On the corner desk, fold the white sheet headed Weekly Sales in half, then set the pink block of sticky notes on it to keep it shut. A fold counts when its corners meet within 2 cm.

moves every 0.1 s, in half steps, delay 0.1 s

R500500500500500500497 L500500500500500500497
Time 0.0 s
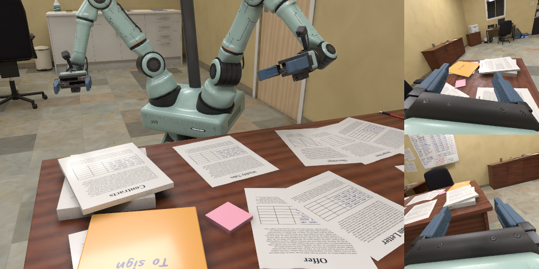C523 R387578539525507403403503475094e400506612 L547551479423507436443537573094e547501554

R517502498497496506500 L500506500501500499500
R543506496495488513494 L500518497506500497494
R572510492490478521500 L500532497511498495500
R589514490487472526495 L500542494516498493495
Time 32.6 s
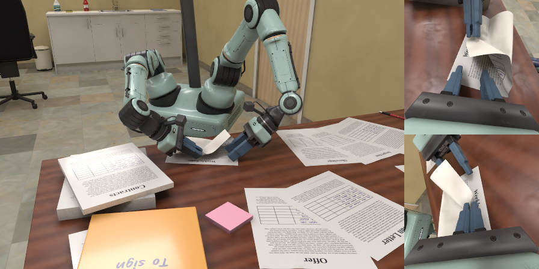C523 R498613481573564525493543410005e447558538 L520615484426567496494500600040e545516527

R500514497 L516486499
R500508497 L537466498500500500497
L565442496501496499500
L583430501503492497489
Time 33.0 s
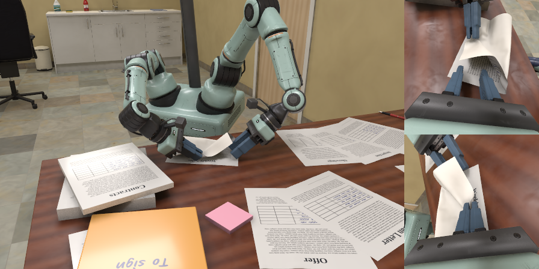C523 R498615480573563525493543410005e447560538 L524612484426567496494500600037e546515528

L575434509506482495500
L550446521509472492489
L522462529510462490500
L508470531512460489494
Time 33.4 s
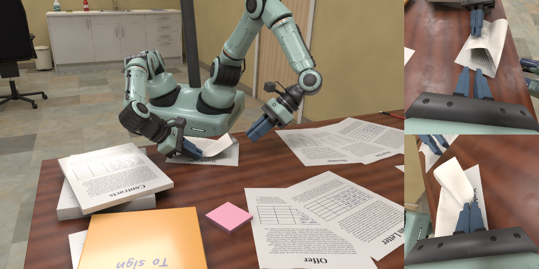C523 R498615480573563525493543410005e447560538 L535601486429570489482497598015e547510536

L500474533512460489500
L498476532513460488493
L491480534513460488500
L484484532512460486500
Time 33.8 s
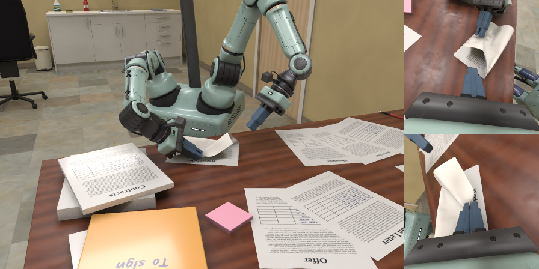C523 R498615480573563525493543410005e447560538 L536596491439576478458492590000e546501551

L475488532510460488500
L468490530510460488500
L461492531512460489500
L457494530513458488500
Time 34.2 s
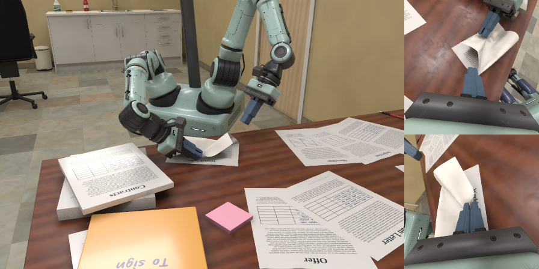C523 R498615480573563525493543410005e447560538 L531594497451582469436491576000e544496566

L454496530513458488500
L454498530513458488500
L453502523512460489500
L450506517512460489500
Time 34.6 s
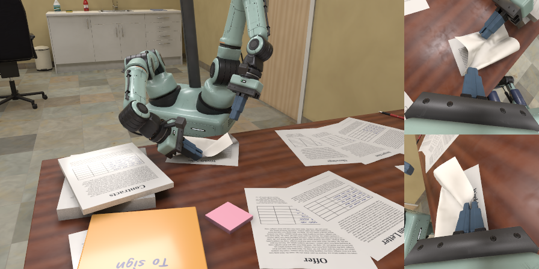C523 R498615480573563525493543410005e447560538 L523593503466587465418491557000e538494578

L446514504512458489500
L441520495512458489500
L437528485512458489500
L434532480513460490500
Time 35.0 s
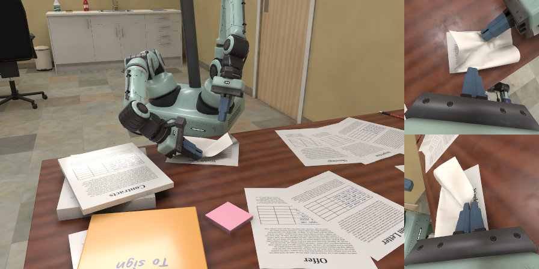C523 R498615480573563525493543410005e447560538 L514596503482592465406495534000e526492580

L436532478512462492500e389514456
L438532478510464490500e375522464
L457524486507474493500e399522477
L475516494e445516489
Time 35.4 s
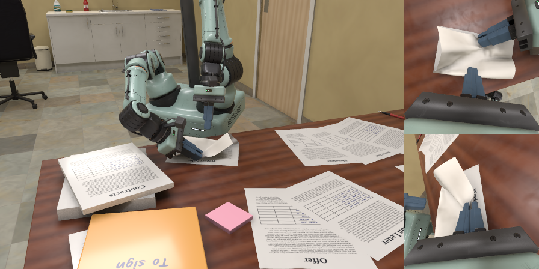C523 R498615480573564525493543410005e447560538 L503602500496595468401500511000e507494573

Le486504497
hold
L500498500
L500500500
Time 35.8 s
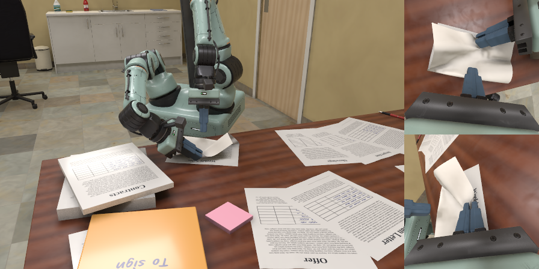C523 R498615480573564525493543410005e447560538 L501603499498595469400500508000e500496572

L501514499500504500500
L504536499500508500500e515502464
L507554499500510500500e518504447
L507562504500508500500e520506440
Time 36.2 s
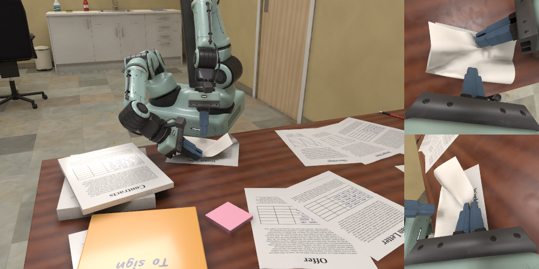C523 R498615480573564525493543410005e447560538 L501606499497595469401500511000e501496569

L505554514e524504453
L503544527
L504526524
L501512516500500500540
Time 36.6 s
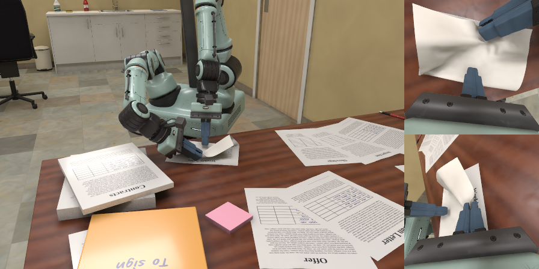C523 R498615480573563525493543410005e447560538 L502616502496595469401500513000e505497561

L501504504500500500540
L500500500500500500540
L501500501500500500540
L501500501500500500540
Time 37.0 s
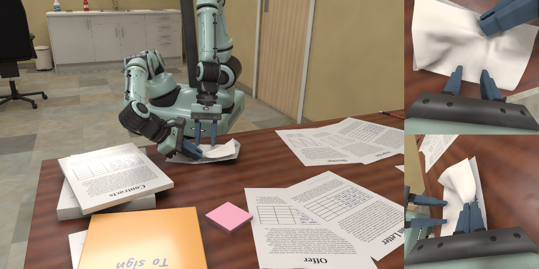C523 R498615480573563525493543410005e447560538 L502616503496595469401500513054e507496560

L501502501501500499525
hold
hold
hold
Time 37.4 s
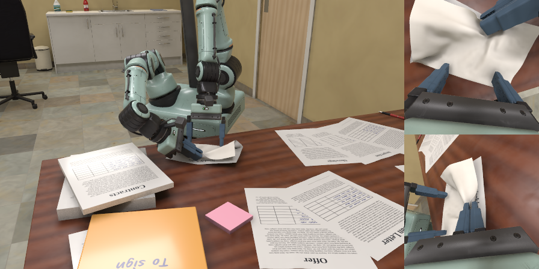C523 R498615480573563525493543410005e447560538 L502616503497595470401501513094e506497560

L500502497
L500504497
hold
L500504500
hold
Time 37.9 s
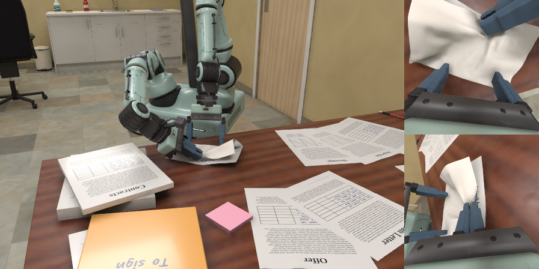C523 R498615480573563525493543410005e447560538 L502617503497595470401501513094e506497559

hold
hold
hold
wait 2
L500474494500500500490
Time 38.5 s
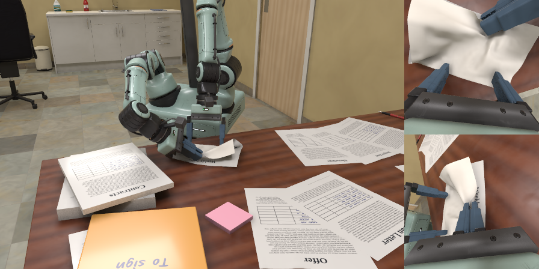C523 R498615480573563525493543410005e447560538 L502617503496595470401500513094e506497559

L502446487500502500490
L519424474497504500490
L539428466496508501460
L563442457496512501460
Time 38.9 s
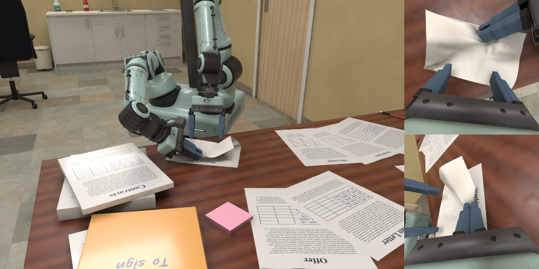C523 R498615480573563525493543410005e447560538 L504608500496595469401500515069e503496567

L576460453496514501469
L583482454497510500500
L580502460497506500500
L557524473
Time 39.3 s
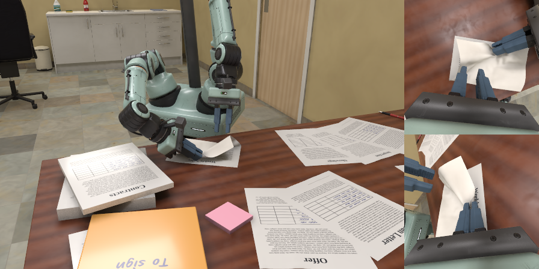C523 R498615480573563525493543410005e447560538 L517601493492594467402500522023e511494566

L529542487
L507554499
L500558506501500499500
L502552514
